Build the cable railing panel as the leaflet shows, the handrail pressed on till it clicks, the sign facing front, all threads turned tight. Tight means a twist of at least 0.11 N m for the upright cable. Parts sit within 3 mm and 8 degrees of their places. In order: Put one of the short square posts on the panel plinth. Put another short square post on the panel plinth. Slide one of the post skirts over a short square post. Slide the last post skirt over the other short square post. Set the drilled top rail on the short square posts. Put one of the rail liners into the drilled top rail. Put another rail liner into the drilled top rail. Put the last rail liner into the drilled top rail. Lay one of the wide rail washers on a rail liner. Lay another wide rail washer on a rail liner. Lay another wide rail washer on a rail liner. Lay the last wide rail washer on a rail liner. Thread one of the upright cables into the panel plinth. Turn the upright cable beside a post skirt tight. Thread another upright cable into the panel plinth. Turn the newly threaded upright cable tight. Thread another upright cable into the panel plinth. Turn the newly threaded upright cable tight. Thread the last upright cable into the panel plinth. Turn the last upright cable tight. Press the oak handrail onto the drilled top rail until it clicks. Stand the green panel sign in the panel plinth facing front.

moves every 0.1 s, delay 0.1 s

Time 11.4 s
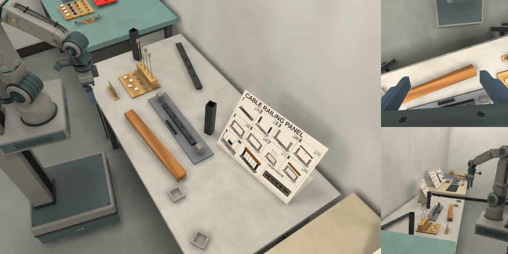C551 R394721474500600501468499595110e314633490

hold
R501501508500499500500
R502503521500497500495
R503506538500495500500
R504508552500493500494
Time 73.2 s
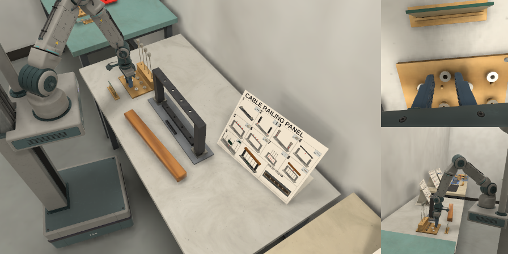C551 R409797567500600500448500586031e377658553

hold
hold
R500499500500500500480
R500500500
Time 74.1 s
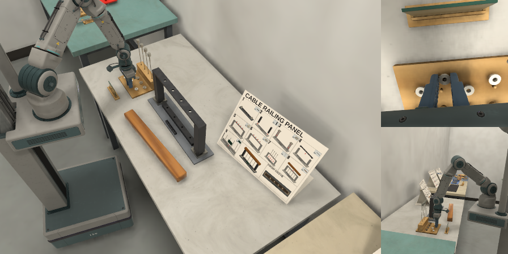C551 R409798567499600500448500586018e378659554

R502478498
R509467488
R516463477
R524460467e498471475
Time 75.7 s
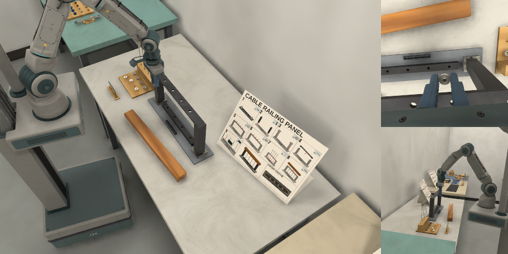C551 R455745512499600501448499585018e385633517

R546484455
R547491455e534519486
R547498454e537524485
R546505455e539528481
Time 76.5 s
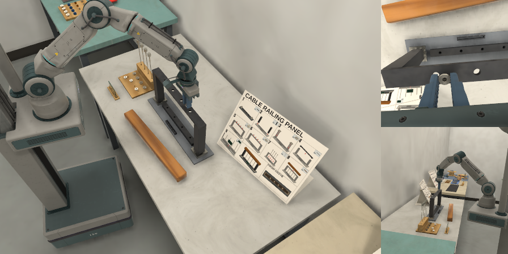C551 R491742477499600501448499585018e413650502

hold
hold
R500500501
hold
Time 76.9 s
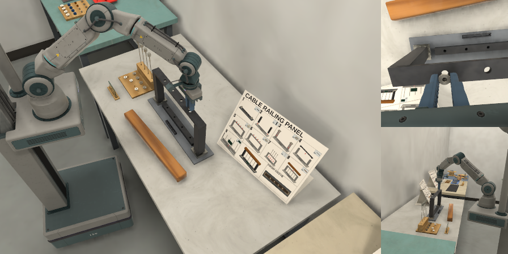C551 R493743475500600500448500585018e416652500

R500502500
R500504500
R500505501
R500505501
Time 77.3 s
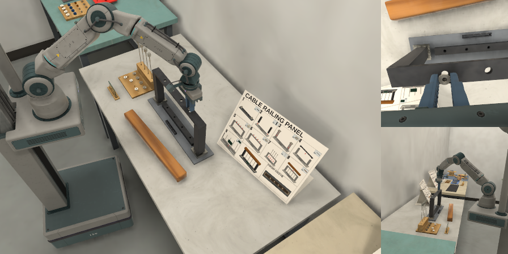C551 R493744475500600500448500585018e416653500

R500505500
R500505500
R500505500
R500504500
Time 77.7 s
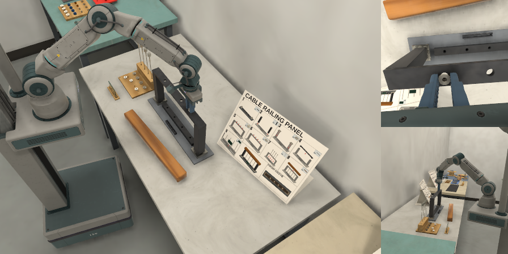C551 R493746476500600500448500585018e417654500

R500505500
R500505500
hold
hold
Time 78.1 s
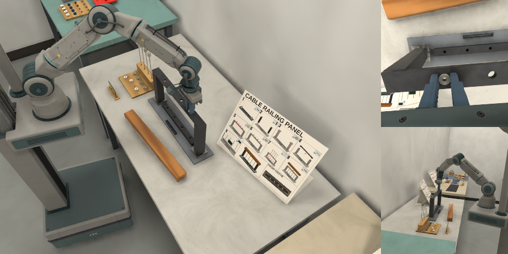C551 R493748475500600500448500585018e417654500

hold
R500501500500500500510
R500501500500500500509
R500500500
hold
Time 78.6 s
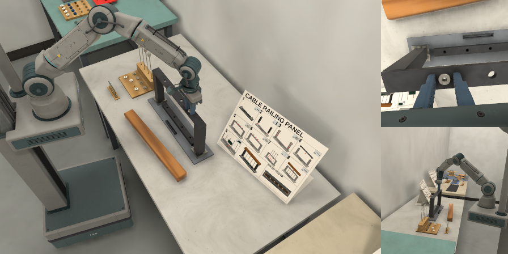C551 R493748475500600501448499585027e417654500

hold
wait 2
R499488502
R496476505
R484468517
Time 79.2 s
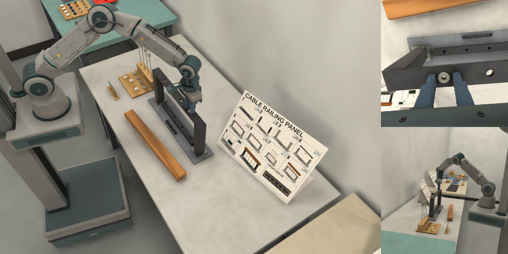C551 R493745476500600501448499585027e417654500

R472470529
R462480539
R458493543
R456506544e465479522
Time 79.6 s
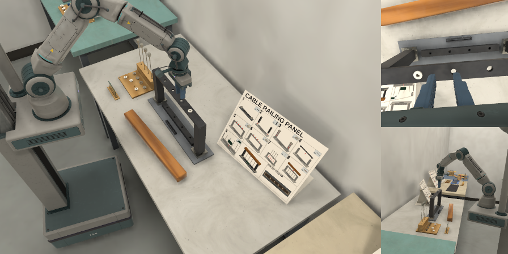C551 R480735488500600501448500585027e405642505

R457513543e468484521
R458518543
R459521543500500500503
R460524543
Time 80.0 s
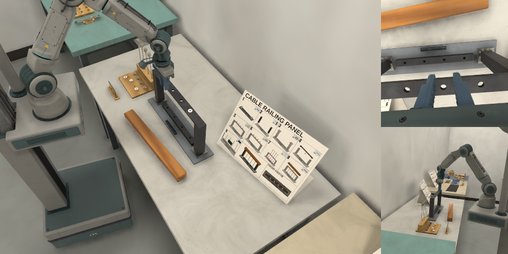C551 R462741506500600500448500585027e391635513

R461525544
R463528544
R465529544e488505523
R467531544e490509526
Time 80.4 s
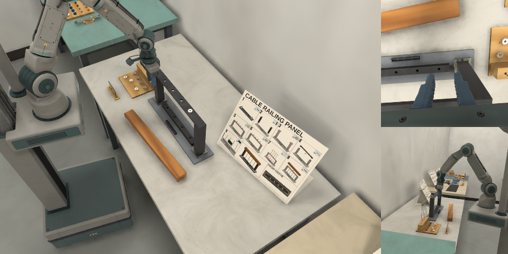C551 R446752524500600500448500586030e383633520

R468532545e492511527
R469532545e494513527
R470532545e494516528
R471534545e493519529
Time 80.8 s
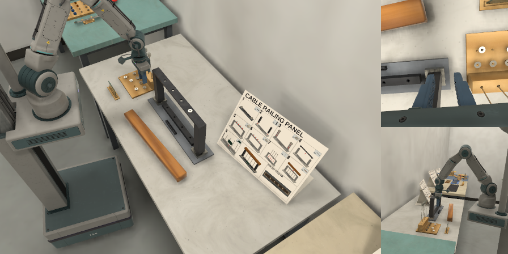C551 R432765542500600500448500586030e379638531

R471534546e493521530
R472533546e492523530
R472533545e490525531
R472533544501500500500e489527530
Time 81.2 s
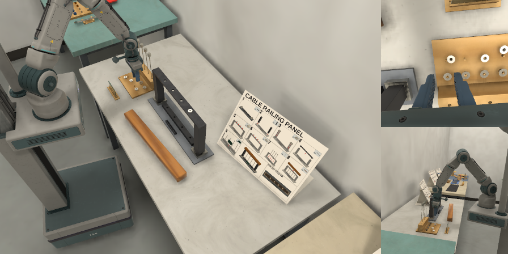C551 R420779561500600499448500586030e376646544

R474531542e488526528
R480525534
R486518524
R493509512
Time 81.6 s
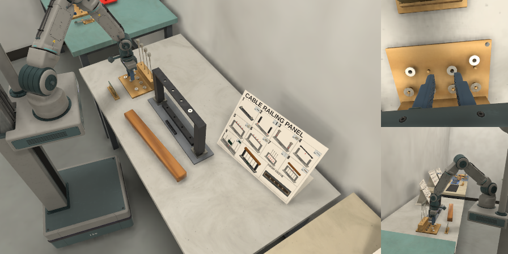C551 R410791577500600500448500586030e370657556

hold
hold
hold
R500505500
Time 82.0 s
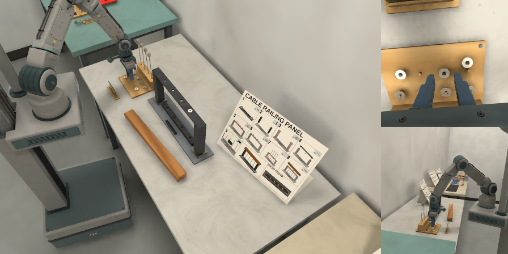C551 R409793579500600500448500586030e369659558

R500511499
R500514499
R500513500
R500507500
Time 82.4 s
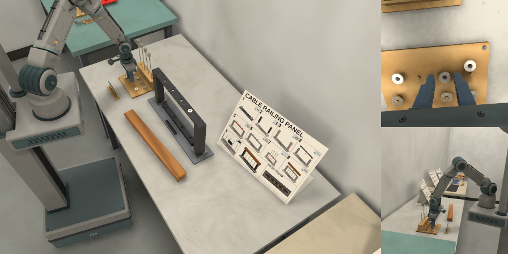C551 R409797579500600500448500586030e371662559

hold
hold
R500500500500500500482
hold
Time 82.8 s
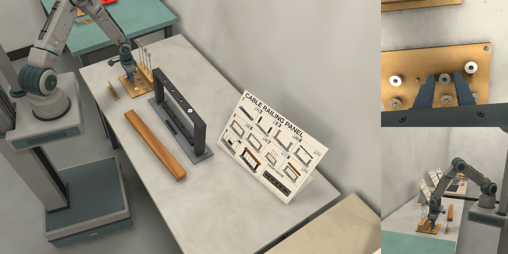C551 R409798579500600500448500586030e372663559

hold
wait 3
R500490500
R502480498
R507470490
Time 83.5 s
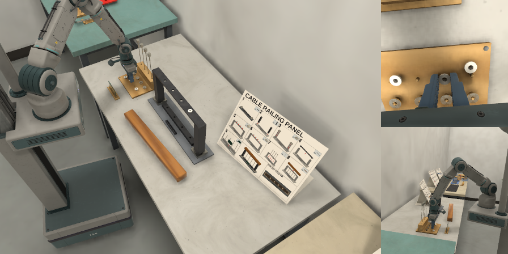C551 R409797579500600500448500586018e372662559

R512465480
R519461470
R523460462
R526460459e504472470
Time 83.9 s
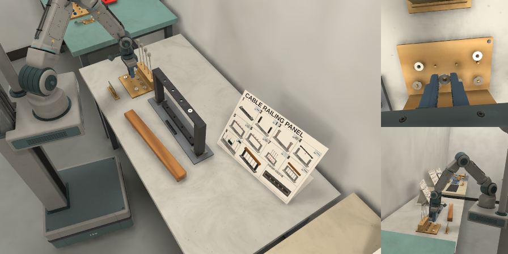C551 R414783572500600501448500585018e371651551

R527461458e503474471
R527462457e503477471
R528464456
R529466455
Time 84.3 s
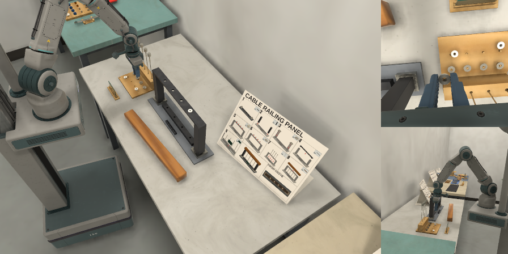C551 R425767554500600501448499585018e373640538

R530468455
R532470455
R533472454
R534474454e512496481
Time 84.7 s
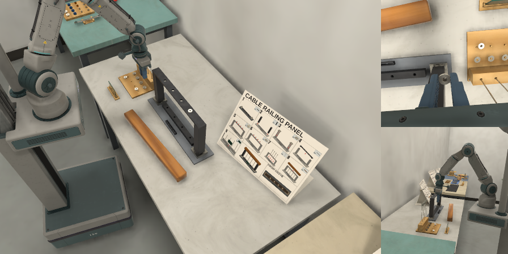C551 R438753536500600501448499585018e377633526

R536476455
R537478455
R539481455
R543487456
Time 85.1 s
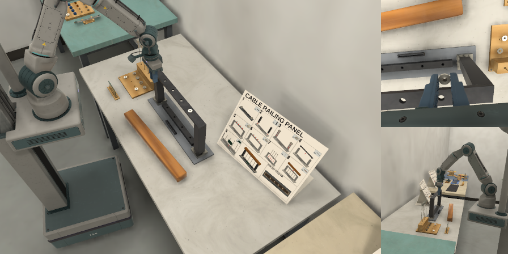C551 R453743517500600501448499585018e383632518

R546494458
R547502461e538523491
R544507465
R535510474
